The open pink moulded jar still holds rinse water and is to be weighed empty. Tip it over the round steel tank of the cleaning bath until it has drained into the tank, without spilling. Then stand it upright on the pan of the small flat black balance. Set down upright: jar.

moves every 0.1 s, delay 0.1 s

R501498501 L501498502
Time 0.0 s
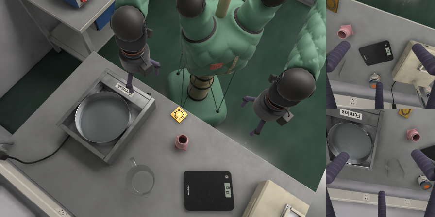C568 R484664343500600500599500517102e501591429 L579678312500600500599500517102e618607390

R505504501499500501500
R511513500497501501500
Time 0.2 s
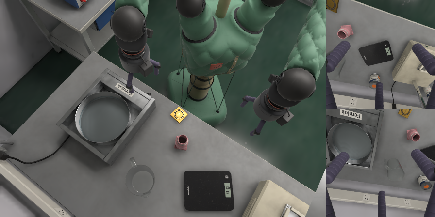C568 R484664343500600500599500517102e501591429 L579678312500600500599500517102e618607390

R518525500496501502500 L501499501
R524534499494501502500
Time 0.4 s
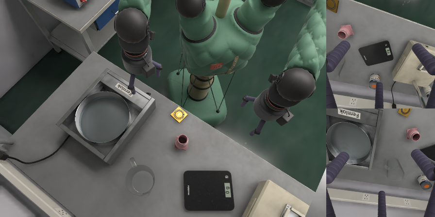C568 R486667343499600498599501516102e501591429 L579678312500600500599500517102e618607390

R529542498493502503500
R533548496492502503500
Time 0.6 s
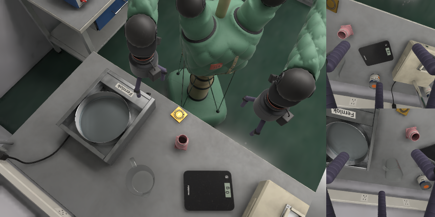C568 R490673342498600495599503515102e502591430 L579678312500600500599500517102e618608390

R535551495492502503500
R535552495491502503500
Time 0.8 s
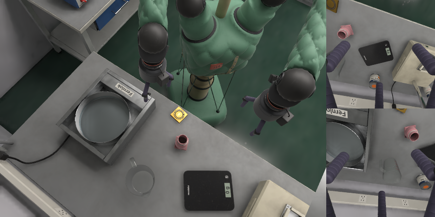C568 R496683341495599491599506514102e502592430 L579678312500600500599500517102e618608390

R535553494491502503500
R535553494491502504500
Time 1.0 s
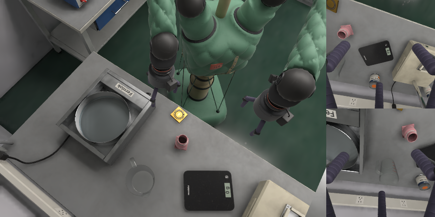C568 R502692340493599486599509512102e502593428 L579678311500600500599500517102e618608390

R534553493491502504500 L501498502
R534553492491502503500
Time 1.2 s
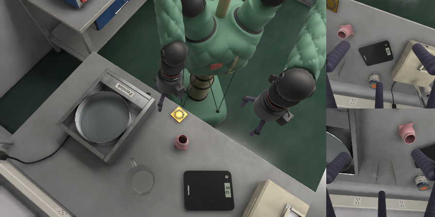C568 R508702339490598481599512510102e503594424 L579678312500600500599500517102e618608390

R534553491491502503500
R534553491491502503500
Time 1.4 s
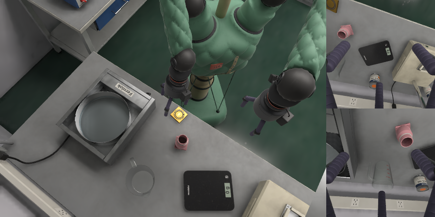C568 R513712337488596476599515508102e504597419 L579678312500600500599500517102e618608390

R534553490490502503500
R533553489490502503500
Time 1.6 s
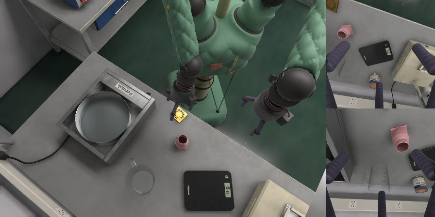C568 R519722335485595472598517506102e506601412 L579678312500600500599500517102e618607390

R531551489491502503500
R529548489491502503500
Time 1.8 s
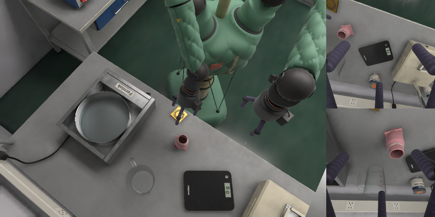C568 R525731333483593467598519503102e509607407 L579678312500600500599500517102e618607390

R525541490492501503500
R521533492493501503500
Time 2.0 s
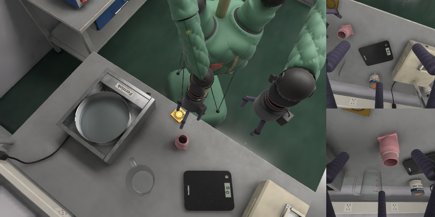C568 R530740331481591463598521501102e513615401 L579678312500600500599500517102e618607390

R514522494495501502500
hold
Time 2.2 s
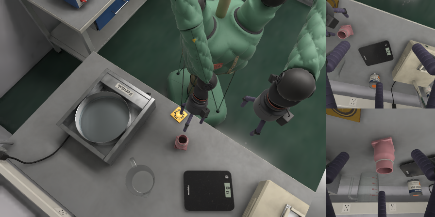C568 R533746329479589460597523500102e516621398 L579678312500600500599500517102e618607390

hold
hold
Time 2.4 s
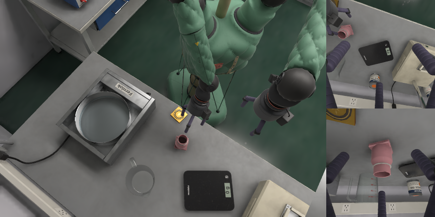C568 R534748328478589459597524499102e518624397 L579678312500600500599500517102e618607390

hold
hold
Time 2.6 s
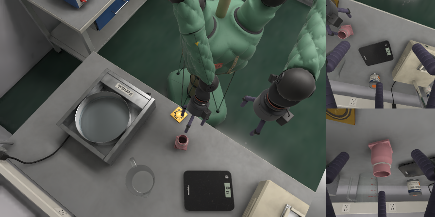C568 R534748328478588459597524499102e518624397 L579678312500600500599500517102e618607390

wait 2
R501497502
hold
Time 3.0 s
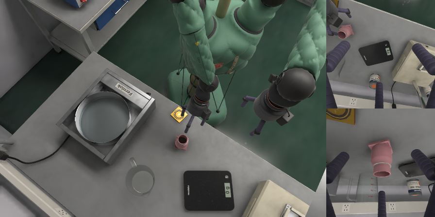C568 R534748328478588458597524499102e518624397 L579678312500600500599500517102e618607390

hold
hold
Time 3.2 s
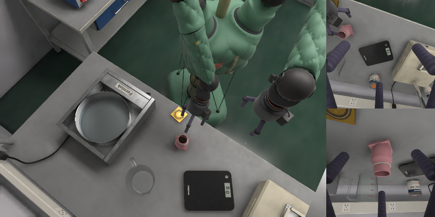C568 R534748329478588458597524499102e518624397 L579678312500600500599500517102e618607390

R500499500
R498501496498500501500
R496505491496500502500
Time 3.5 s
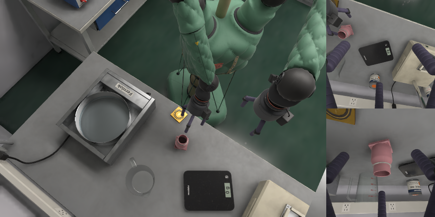C568 R534748328478588458597524499102e518624397 L579678312500600500599500517102e618607390

R493509486494500503500
R491512482493500504500
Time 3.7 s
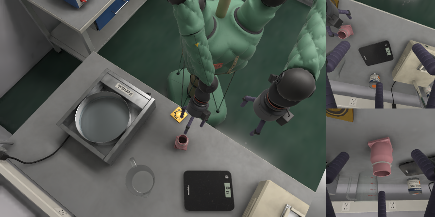C568 R533749326477587456597525499102e518625397 L579678312500600500599500517102e618607390

R488515477491500504500
R487517473490500505500e503528482
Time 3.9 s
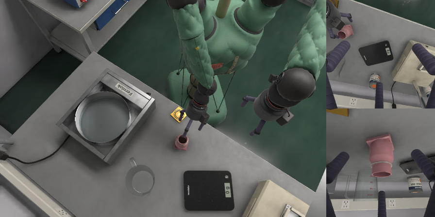C568 R531752323475584453596527497102e518629396 L579678312500600500599500517102e618607390

R486518471489499505500e501527478
R487517473489499505500e501527475
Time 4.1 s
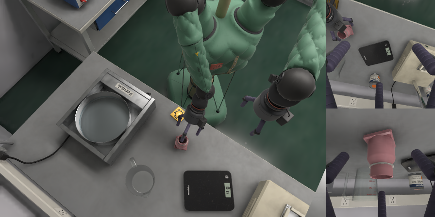C568 R529755318472581448595530496102e519633394 L579678312500600500599500517102e618607390

R489514477490500504500
R491511482492500504500
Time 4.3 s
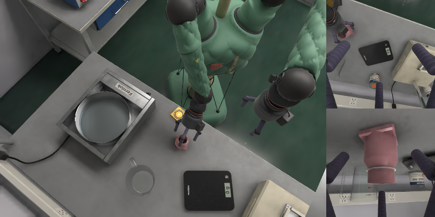C568 R526759312470576443594532494102e519638389 L579678311500600500599500517102e618607390

R493508486494500503500
R495505489495500502500e500513489
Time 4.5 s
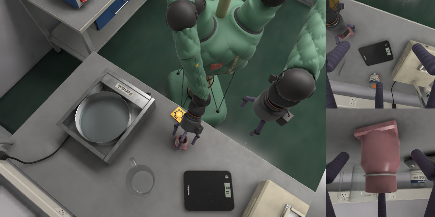C568 R524761309468573440594534493102e519642387 L579678312500600500599500517102e618607390

R498503494
R499500497
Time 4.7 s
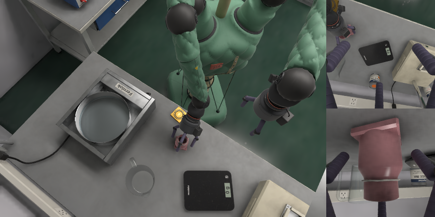C568 R524762307468571438593535492102e519644385 L579678312500600500599500517102e618607390

hold
R500498501500500501460
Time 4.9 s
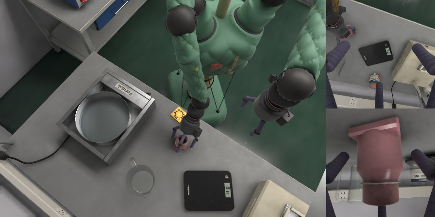C568 R523763307468571437593535492102e519645384 L579678312500600500599500517102e618607390

R501498502500500500460
R501498501500500500460
hold
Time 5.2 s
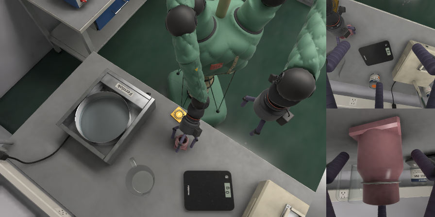C568 R523763307468571437593535492102e519645384 L579678312500600500599500517102e618607390

hold
hold
hold
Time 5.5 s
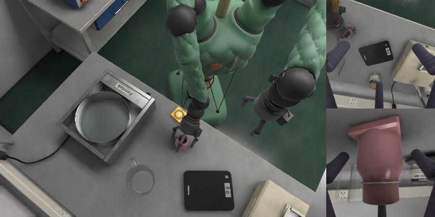C568 R523762307468571437593535492102e519645384 L579678312500600500599500517102e618607390

R501498501500500500460
R501498501500500500470
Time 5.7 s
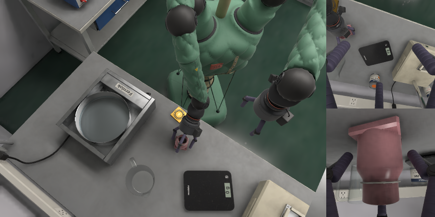C568 R523762307468571437593535492085e519645384 L579678312500600500599500517102e618607390

hold
R500497501
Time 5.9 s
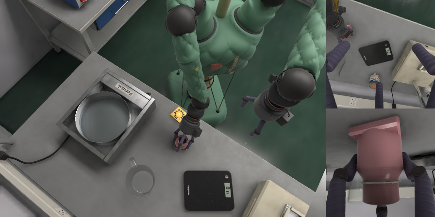C568 R523763307468571437593535492068e519645384 L579678312500600500599500517102e618607390

R500491501
R500484501
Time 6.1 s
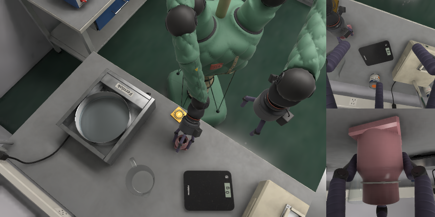C568 R523762307468571437593535492068e519645384 L579678312500600500599500517102e618607390

R501476501
R501471501
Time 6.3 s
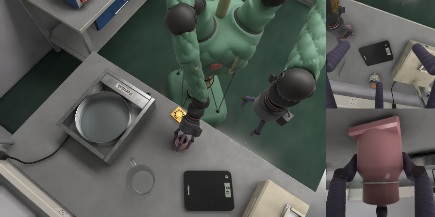C568 R523761307468571437593535492068e519643385 L579678312500600500599500517102e618607390

R501472501
R500476501
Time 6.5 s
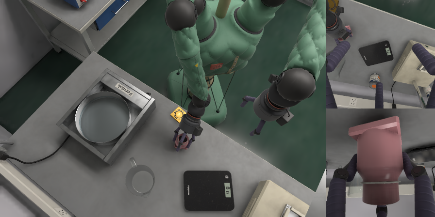C568 R523756307468571437593535492068e518640387 L579678312500600500599500517102e618607390

R501484501
hold
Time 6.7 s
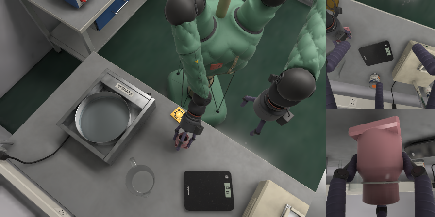C568 R523752307468571437593535492068e518637388 L579678312500600500599500517102e618607390

R501496501
hold
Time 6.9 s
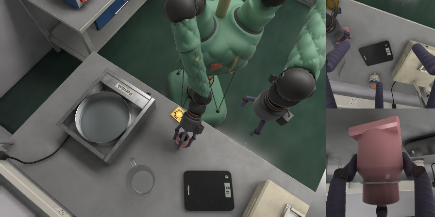C568 R523750307468571437593535492068e518635389 L579678312500600500599500517102e618607390

hold
hold
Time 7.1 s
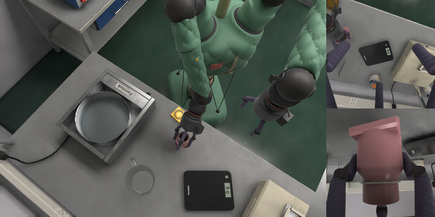C568 R523750307468571437593535492068e518635389 L579678312500600500599500517102e618607390

R496494502
R489490504500502500500
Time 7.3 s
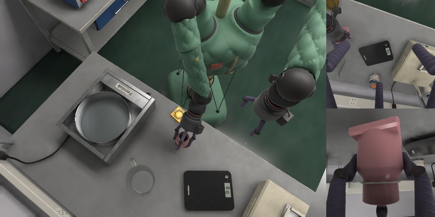C568 R523750307468571437593535492068e518635389 L579678312500600500599500517102e618607390

R478482507500504500500
R468476509500507500500
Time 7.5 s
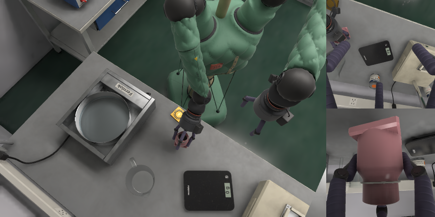C568 R522749307467571437593535491068e517634390 L579678312500600500599500517102e618607390

R458471512500509501500
R450468514500510501500
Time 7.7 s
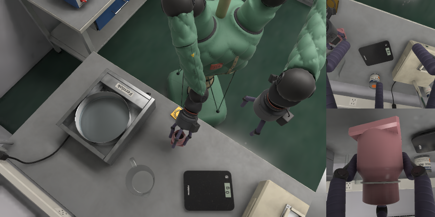C568 R517745308465571439593535488068e515632393 L579678312500600500599500517102e618607390

R445467515500511501500
R442469516500512500500
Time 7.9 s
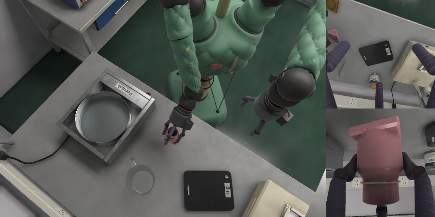C568 R508740311462571441592535483068e512628397 L579678312500600500599500517102e618607390

R440473517500512500500
R439478517500512500500
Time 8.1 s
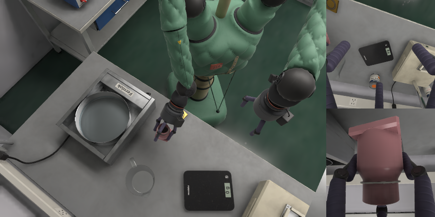C568 R498735313458571443591535476068e509624401 L579678312500600500599500517102e618607390

R438484518500513500500
R437488518500513500500
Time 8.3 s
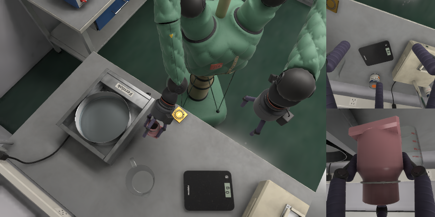C568 R487731316454571446589535470068e506621405 L579678312500600500599500517102e618607390

R436493518500513499500
R436495518499513497500
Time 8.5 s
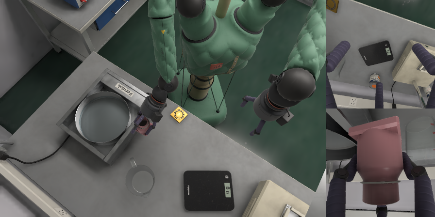C568 R476729319450571450586535463068e504620408 L579678312500600500599500517102e618607390

R438496517496513492500
R443496516494512488500
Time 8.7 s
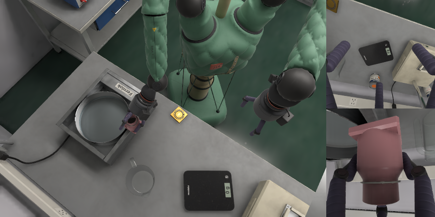C568 R464729322447572454584533456068e501620409 L579678312500600500599500517102e618607390

R453494513492510485500
R465494510491508483500
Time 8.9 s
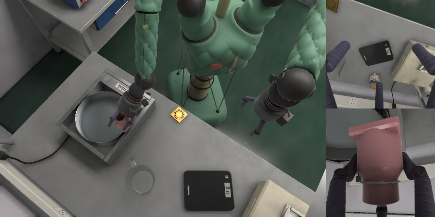C568 R453728325449574455582526449068e498619411 L579678312500600500599500517102e618607390

R479494506490506481500
R490494503489504481500
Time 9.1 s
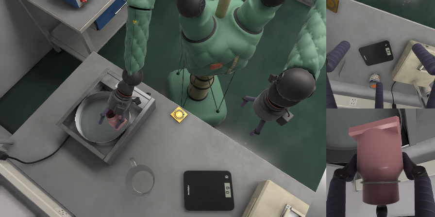C568 R446728327454576454581514443068e496618412 L579678312500600500599500517102e618607390

R498495500489502481500
R503496499488500481500
